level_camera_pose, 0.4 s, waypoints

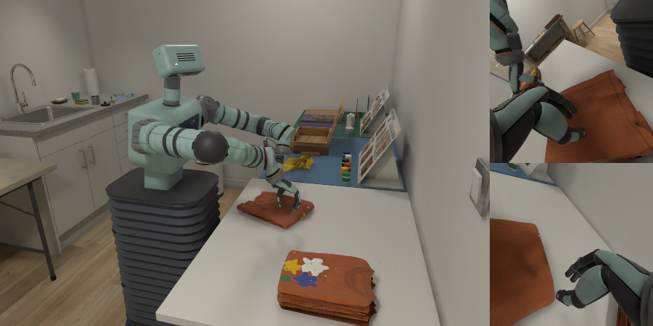R 132 605 1162, -9 99 6, 99 10 -14, 25, tips 13 20 104, 18 58 105, 3 58 105. L 106 595 1340, -3 99 10, 24 -8 97, 25, tips 12 -21 105, 18 -59 105, 3 -58 106. Base. Camera 690, -1 35 94, 100 3 0
R533651540491599506599510486025t500500500i500500500m500500500 L526649585497599510524492597025t500500500i500500500m500500500 B500500500

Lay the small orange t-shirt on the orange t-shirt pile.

R533650539485598512594517472025 L538646585492599515494485599025m500499500
